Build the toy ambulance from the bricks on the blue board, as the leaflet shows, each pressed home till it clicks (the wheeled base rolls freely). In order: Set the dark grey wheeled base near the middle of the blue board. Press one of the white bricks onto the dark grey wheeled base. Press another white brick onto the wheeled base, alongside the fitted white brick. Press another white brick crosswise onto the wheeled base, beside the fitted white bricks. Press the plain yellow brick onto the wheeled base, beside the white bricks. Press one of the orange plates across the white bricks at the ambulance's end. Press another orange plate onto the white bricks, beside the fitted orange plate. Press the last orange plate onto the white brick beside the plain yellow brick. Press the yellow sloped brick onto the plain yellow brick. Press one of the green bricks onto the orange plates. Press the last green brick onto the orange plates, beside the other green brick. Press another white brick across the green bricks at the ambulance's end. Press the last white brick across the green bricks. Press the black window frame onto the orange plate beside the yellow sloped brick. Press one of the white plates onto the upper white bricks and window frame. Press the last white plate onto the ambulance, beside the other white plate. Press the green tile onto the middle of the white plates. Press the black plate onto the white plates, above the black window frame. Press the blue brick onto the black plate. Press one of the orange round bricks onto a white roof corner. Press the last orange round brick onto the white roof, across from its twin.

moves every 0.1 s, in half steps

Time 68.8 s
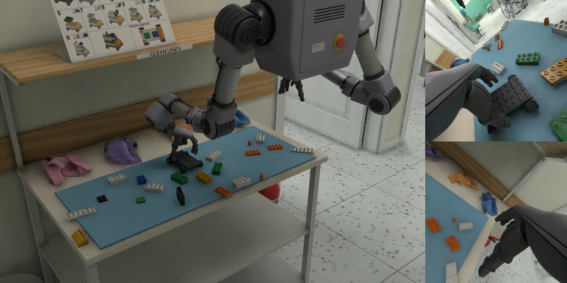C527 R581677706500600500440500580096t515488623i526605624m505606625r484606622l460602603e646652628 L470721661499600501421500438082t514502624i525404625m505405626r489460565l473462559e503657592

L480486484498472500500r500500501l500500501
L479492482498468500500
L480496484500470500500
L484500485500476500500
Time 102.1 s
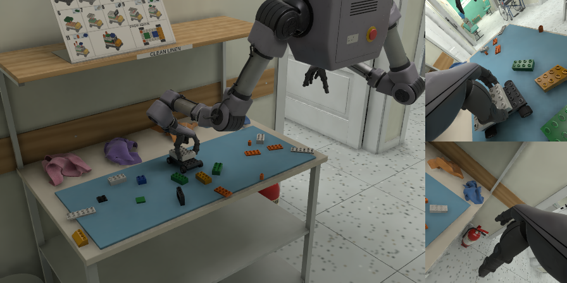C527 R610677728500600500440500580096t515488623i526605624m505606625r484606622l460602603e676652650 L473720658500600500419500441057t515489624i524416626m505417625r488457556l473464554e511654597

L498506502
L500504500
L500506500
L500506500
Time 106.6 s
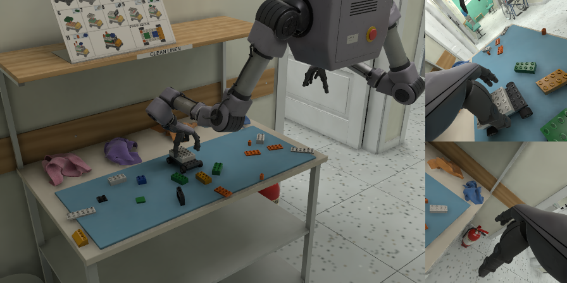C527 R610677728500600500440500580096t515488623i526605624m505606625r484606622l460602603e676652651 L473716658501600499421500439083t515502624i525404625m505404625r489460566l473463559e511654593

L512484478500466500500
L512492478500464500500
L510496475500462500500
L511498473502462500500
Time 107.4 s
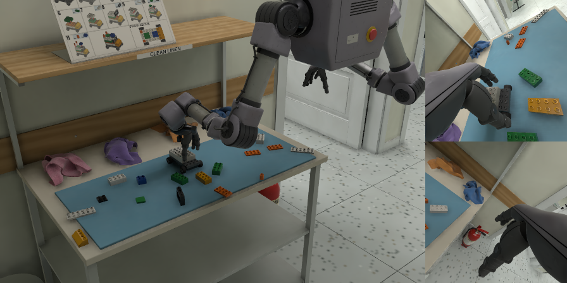C527 R610677728500600500440500580096t515488623i526605624m505606625r484606622l460602603e676652651 L477713648501600499462500407083t515502624i525404625m505404625r489460566l473463559e520654567

L512500476502464500500
L510502475500464500500
L510502475500462500500
L512502476500462500500
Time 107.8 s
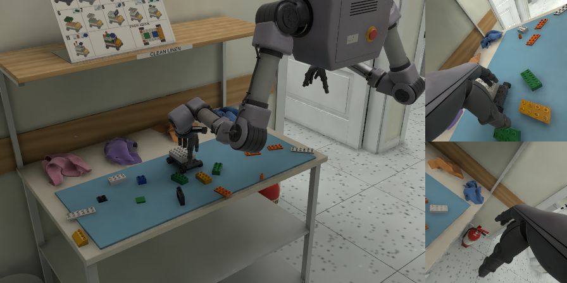C527 R610677728500600500440500580096t515488623i526605624m505606625r484606622l460602603e676652651 L479713642501600500492500400083t515502624i525404625m505404625r489460566l473463559e526652557

L512502476500462502500
L510504475500464502500
L510504475500462502500
L510506475500462500500
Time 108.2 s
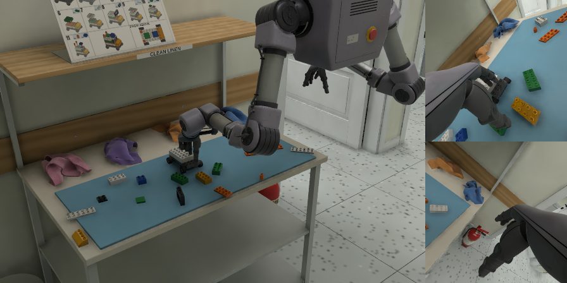C527 R610677728500600500440500580096t515488623i526605624m505606625r484606622l460602603e676652650 L482713637500600500519500402083t515502624i525404625m505404625r489460566l473463559e535652551

L512508476500462500500
L512510476500464500500
L510510475500464502500
L510514477500466502500
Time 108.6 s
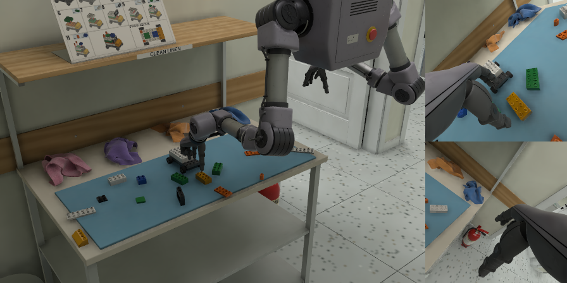C527 R610677728500600500440500580096t515488623i526605624m505606625r484606622l460602603e676652650 L484715632501600500541500409083t515502624i525404625m505404625r489460566l473463559e545651549

L509516481500470502500
L506518487500480500500
L504518491500486500500
L501514494
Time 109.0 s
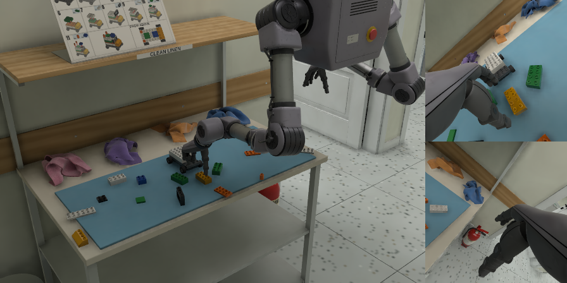C527 R610677728500600500440500580096t515488623i526605624m505606625r484606622l460602603e676652650 L485718629500600500557500418083t515502624i525404625m505404625r489460566l473463559e551652550

hold
hold
hold
L509508508
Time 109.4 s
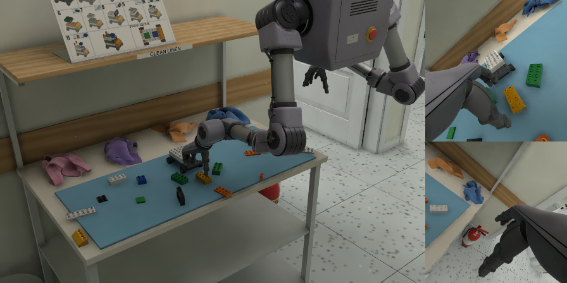C527 R610677728500600500440500580096t515488623i526605624m505606625r484606622l460602603e676652650 L485719628500600500559500419083t515502624i525404625m505404625r489460566l473463559e552652550

L518516513
L522524516500498500500
L518530513
L512532510
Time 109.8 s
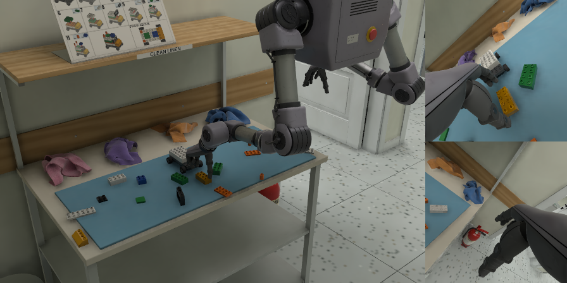C527 R610677728500600500440500580096t515488623i526605624m505606625r484606622l460602603e676652650 L489724631500600500559500419083t515502624i525404625m505404625r489460566l473463559e557654555

L507532505
L504526503
L502520500
L500510500
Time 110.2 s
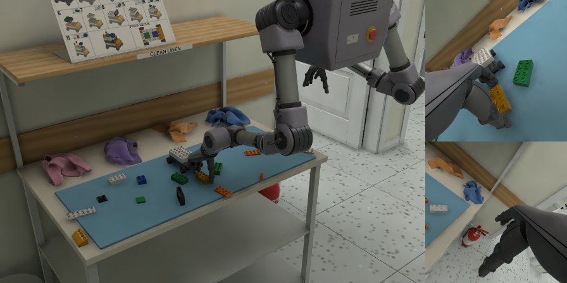C527 R610677728500600500440500580096t515488623i526605624m505606625r484606622l460602603e676652650 L490729632500600500559500419083t515502624i525404625m505404625r489460566l473463559e558655558

hold
hold
hold
Lt500498500i500502500m500502500
L498500500t500494500i499505500m500506500
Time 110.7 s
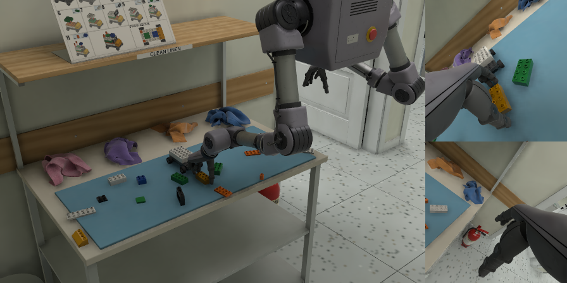C527 R610677728500600500440500580096t515488623i526605624m505606625r484606622l460602603e676652650 L490730632500600500559500419082t515502624i525405625m505404625r489460566l473463559e558655558

Lt500491500i499508500m500509500
Lt500489500i499510500m500510500
Lt500489500i499511500m500511500
L500498500t500489500i499511500m500511500
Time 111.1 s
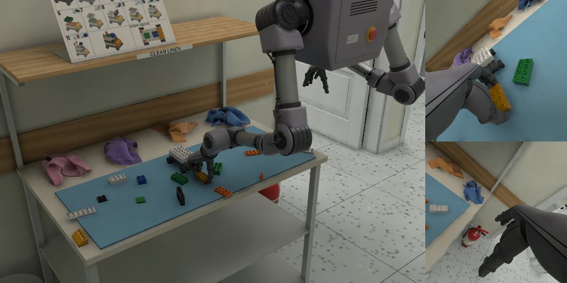C527 R610677728500600500440500580096t515488623i526605624m505606625r484606622l460602603e676652650 L490730632500600500559500419061t515491624i524415625m505415625r489460566l473463559e558655558

L502482500t500494500i500502500m500502500
L502464500t501479498i500507500m500507499r500500498l500499498
L500442502500506500500t503464493i499514498m500513496r500500497l500500497
L497430506500512500500t503462492i499518498m500517496
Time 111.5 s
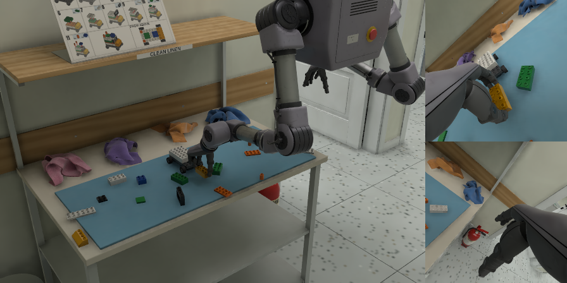C527 R610677728500600500440500580096t515488623i526605624m505606625r484606622l460602603e676652650 L490721632500600500557500418058t515489624i524416625m505416625r489460564l473463557e558654556

L494442511500524500500t504462491i498521497m500520495r500500497l500500498
L491462515500534500500r500500497l500500498
L489478518500538500500t504462490l500500498
L489484518500538500500r500500497l500500498
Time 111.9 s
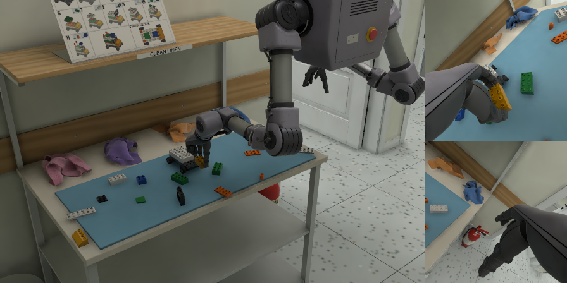C527 R610677728500600500440500580096t515488623i526605624m505606625r484606622l460602603e676652650 L488714635499600500537500407057t514489624i524416625m505416625r489460561l473463555e550653552

L489488518500538498500
L489492516500538498500r500499497l500499498
L487494516500538500500
L489494516500540500500
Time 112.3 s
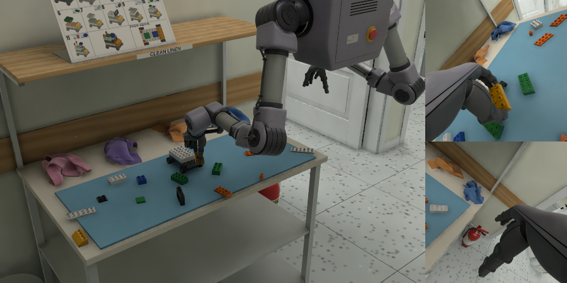C527 R610677728500600500440500580096t515488623i526605624m505606625r484606622l460602603e676652650 L486712639499600500510500401057t514489624i524416625m505416625r488459557l473462552e538653552

L489496516500538498500r500499498l500499499
L489498516500538498500
L489498518500538500500
L491498519500538500500r500499500l500499499
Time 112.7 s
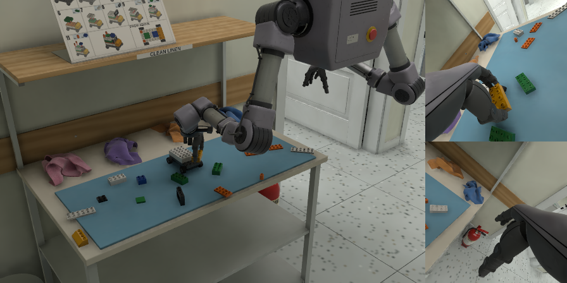C527 R610677728500600500440500580096t515488623i526605624m505606625r484606622l460602603e676652650 L484711642499600500483500402057t514489624i524416625m505416625r488458556l472461552e529653556

L491498517500538500500
L489500516500538500500
L489502516500538500500
L489502518498540498500
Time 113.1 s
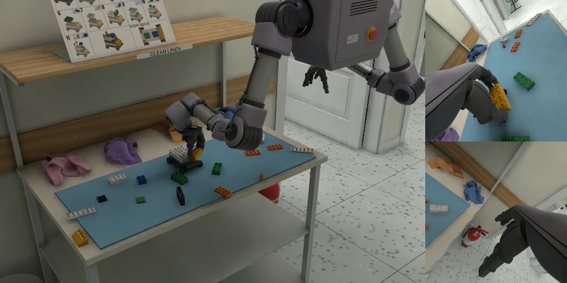C527 R610677728500600500440500580096t515488623i526605624m505606625r484606622l460602603e676652650 L482712646499600500457500410057t514489624i524416625m505416625r488457556l472460551e522654563

L489502518498540500500
L489502518500538500500
L491504517500536500500
L491506517500536500500
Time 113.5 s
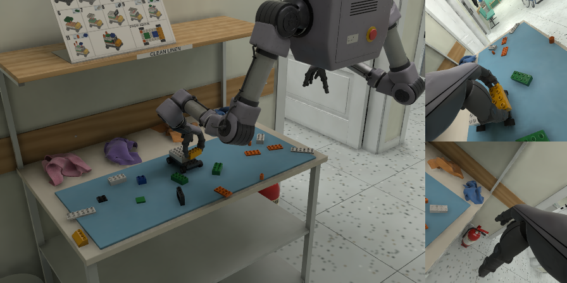C527 R610677728500600500440500580096t515488623i526605624m505606625r484606622l460602603e676652650 L480712649500600500434500425057t514489624i524416625m505416625r488457556l472460551e517655574

L491506515498532500500
L492506513498528500500
L494506509500520500500
L495506505500514500500t505462491
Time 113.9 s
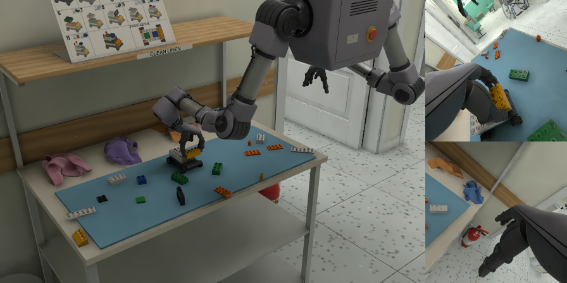C527 R610677728500600500440500580096t515488623i526605624m505606625r484606622l460602603e676652650 L478714652500600500422500437057t514489624i524416625m505416625r488457556l472460551e515655584

L498504502
L500502502
hold
hold
Ll501502503
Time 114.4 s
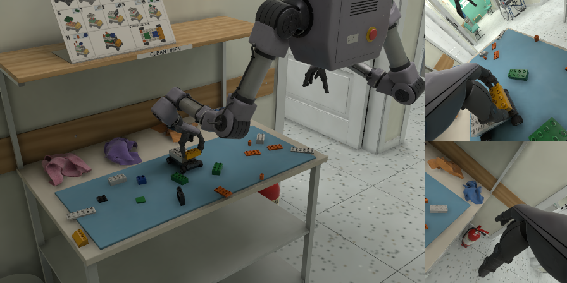C527 R610677728500600500440500580096t515488623i526605624m505606625r484606622l460602603e676652650 L478714652500600500420500440057t515489624i524416625m505416625r488457556l472460551e514655586

hold
Ll501502502
Ll500502501
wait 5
L498506498500502500500
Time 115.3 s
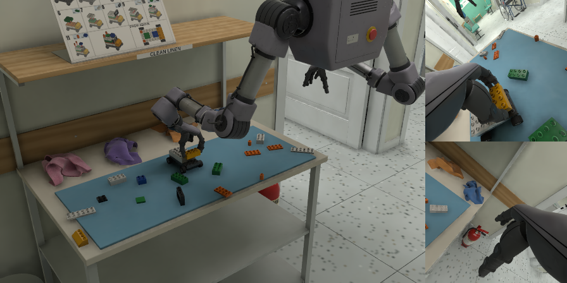C527 R610677728500600500440500580096t515488623i526605624m505606625r484606622l460602603e676652650 L478714652500600500420500440057t515489624i524416625m505416625r488457556l473464554e514655586

L497514495
L498524498
L500528500500500502500
L500522502
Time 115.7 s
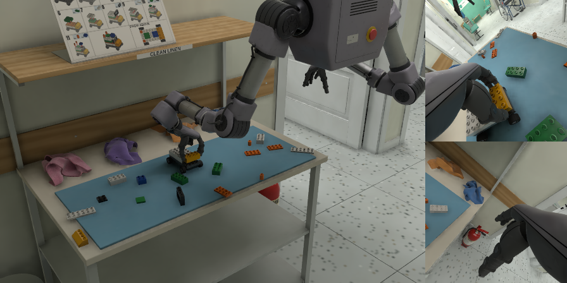C527 R610677728500600500440500580096t515488623i526605624m505606625r484606622l460602603e676652650 L478718651500600500420500440057t515489624i524416625m505416625r488457556l473464554e515656587

L497514504
hold
L498504502
L500504500
